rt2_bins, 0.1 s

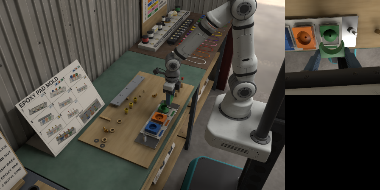R 382 109 125, -1 -1 -100, -1 -100 1, 55. Base. Camera 96 1122 986, 31 -71 -63, -92 -40 0

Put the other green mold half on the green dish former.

0 128 129 119 129 128 127 140 128 128 128
